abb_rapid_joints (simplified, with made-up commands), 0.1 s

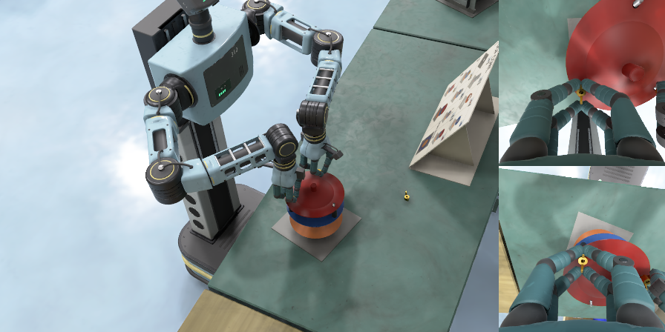R joints 89 54 -86 110 -90 93 134, 447 -203 976, 0 0 -100, -22 98 0, 0, tips 18 -4 131, 19 8 130, -19 8 130, -19 -7 130. L joints 86 -2 -83 71 -96 96 -28, 466 -78 974, 0 1 -100, -18 -98 0, 0, tips 19 6 130, 19 -9 131, -19 -6 130, -19 4 129. Torso joints 693. Base. Camera 1097 -1035 2292, -46 49 -74, 81 57 -13
T_ROB_R: MoveAbsJ [88.8,53.6,-85.6,110.4,-89.7,93.5,134.3], v10, fine, tool0;
T_ROB_R: g_MoveTo 0.0;
T_ROB_R: Set_thumb [18.0,-4.0,130.6];
T_ROB_R: Set_index [18.6,8.2,130.0];
T_ROB_R: Set_middle [-18.6,7.5,130.2];
T_ROB_R: Set_ring [-18.6,-7.5,130.5];
T_ROB_L: MoveAbsJ [86.4,-1.6,-82.7,70.7,-96.0,96.0,-28.5], v10, fine, tool0;
T_ROB_L: g_MoveTo 0.0;
T_ROB_L: Set_thumb [18.8,6.2,130.3];
T_ROB_L: Set_index [18.6,-8.6,131.1];
T_ROB_L: Set_middle [-18.6,-5.6,129.7];
T_ROB_L: Set_ring [-18.6,4.4,129.5];
Set_torso [692.5];
Set_base [0.0,0.0,0.0];

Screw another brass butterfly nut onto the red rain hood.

T_ROB_R: MoveAbsJ [89.1,53.6,-86.0,110.3,-89.4,93.3,160.3], v20, fine, tool0;
T_ROB_R: g_MoveTo 0.6;
T_ROB_R: Set_thumb [18.7,1.2,128.9];
T_ROB_R: Set_index [19.6,-1.8,126.4];
T_ROB_R: Set_middle [-17.6,0.0,127.1];
T_ROB_R: Set_ring [-17.6,1.7,126.7];
T_ROB_L: MoveAbsJ [86.8,-1.9,-83.5,70.0,-95.3,95.3,-55.3], v40, fine, tool0;
T_ROB_L: Set_thumb [18.8,0.8,128.8];
T_ROB_L: Set_index [19.6,3.4,126.1];
T_ROB_L: Set_middle [-18.6,0.5,127.0];
T_ROB_L: Set_ring [-18.6,-1.1,126.9];
